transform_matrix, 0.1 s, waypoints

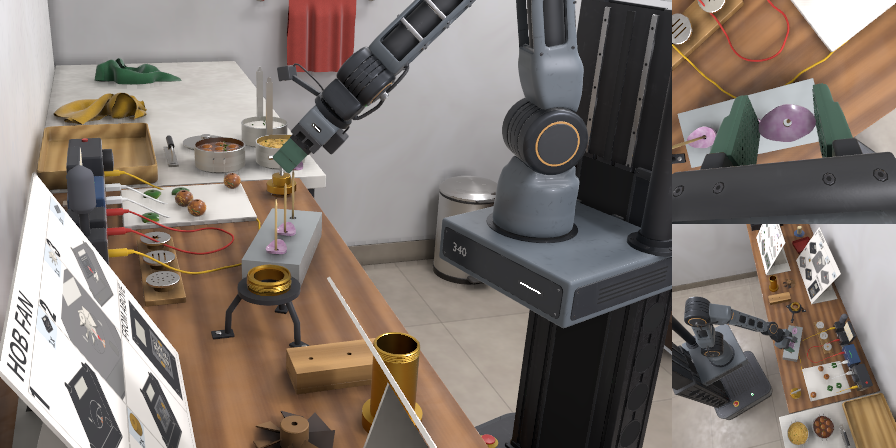R 431 -212 158, 45 -47 -76, -73 -68 -1, 47. Base. Camera 1089 912 576, -52 -77 -38, -84 55 3
matrix: 0.512 -0.731 0.450 0.431 -0.559 -0.682 -0.472 -0.212 0.652 -0.010 -0.758 0.158; gripper: 0.047
base: 0.000 0.000 0.000

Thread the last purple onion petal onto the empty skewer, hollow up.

matrix: 0.512 -0.730 0.451 0.431 -0.558 -0.683 -0.472 -0.212 0.653 -0.010 -0.757 0.135; gripper: 0.045
base: 0.000 0.000 0.001
